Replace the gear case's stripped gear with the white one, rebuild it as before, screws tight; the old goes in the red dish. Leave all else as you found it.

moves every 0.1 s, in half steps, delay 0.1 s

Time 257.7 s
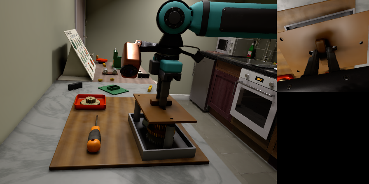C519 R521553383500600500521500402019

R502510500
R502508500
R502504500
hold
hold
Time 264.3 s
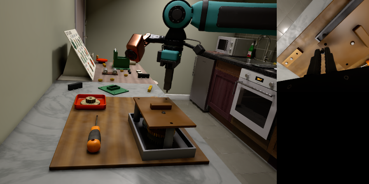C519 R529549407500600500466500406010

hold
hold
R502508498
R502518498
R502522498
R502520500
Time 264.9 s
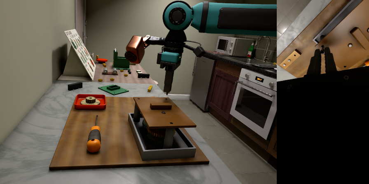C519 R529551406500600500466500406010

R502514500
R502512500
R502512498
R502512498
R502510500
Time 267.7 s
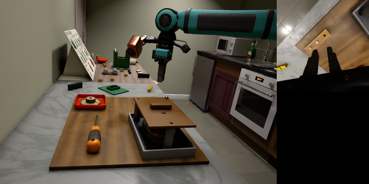C519 R528554447500600499466499406021

R503586510
R502566500
R502538498
hold
hold
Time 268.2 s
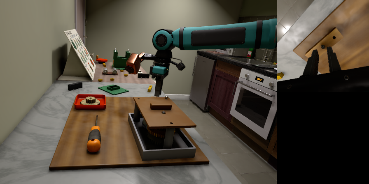C519 R528571451500600500466500406021

hold
hold
hold
hold
R500496496
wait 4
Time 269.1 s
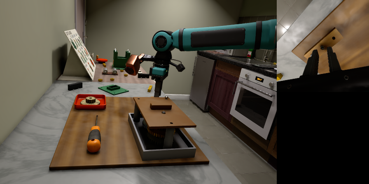C519 R527572451500600500466500406021

R504510500
R504524500
R504530500
R502526498
R502514498
hold
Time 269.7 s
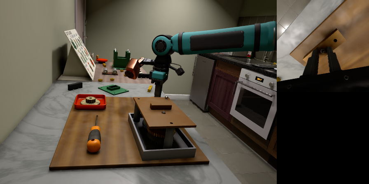C519 R528576451500600500466500406021

hold
hold
R502498498500500500479
hold
hold
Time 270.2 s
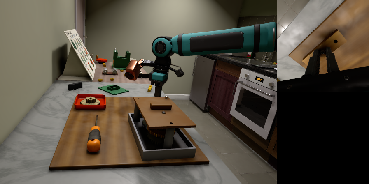C519 R528577451500600500466500406011

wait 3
R502486498
R502472498
R502450498
R502430498
R502408496
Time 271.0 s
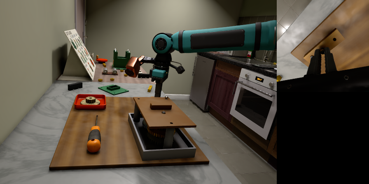C519 R528572451500600500466500406010

R499390492
R489390469
R475404440
R462436412
R454464392
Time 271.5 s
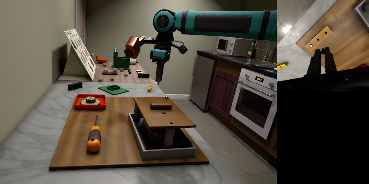C519 R525552445500600500466500406010

R451484383
R448492379
R448494377
R448496379
R451496383
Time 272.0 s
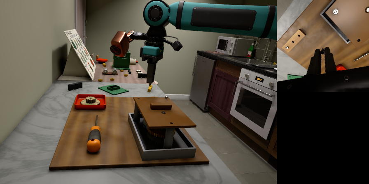C519 R514549421500600500466500406010

R456496392
R466500415
R477502440
R488504467
hold
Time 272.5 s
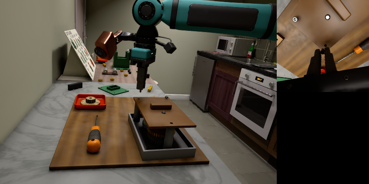C519 R506549402500600500466500406010

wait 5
R502498500
hold
hold
R502508500
R502518500
R502522500
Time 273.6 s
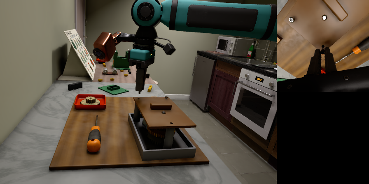C519 R506551401500600500466500406010

R502520500
R502514500
R502512500
R502512498
R502514498
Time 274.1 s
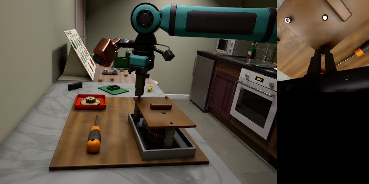C519 R506555401500600500466500406010

hold
R502504500
hold
hold
R502500500500500500511
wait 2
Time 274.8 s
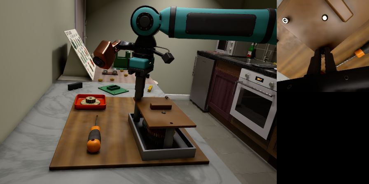C519 R506556401500600500466500406018

hold
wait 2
R502482500
R502468504
R508460517
R516462538
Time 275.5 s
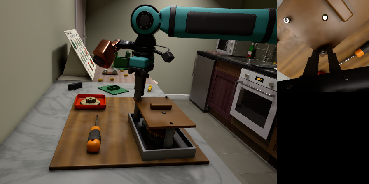C519 R506555401500600500466500406021

R528474571
R537486601
R545494620
R549496629
R551496631
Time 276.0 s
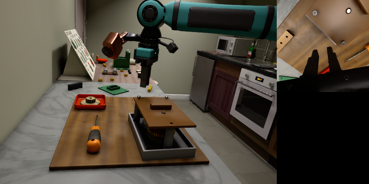C519 R511550416499600500466499406021

R551498633
R551498633
R549502631
R546522622
R540548606
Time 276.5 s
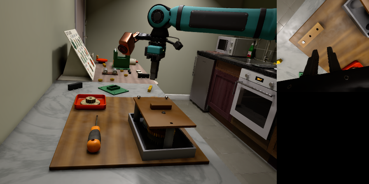C519 R521550445499600499466499406021

R528582573
R516602538
R508596513
R504572502
R502540498
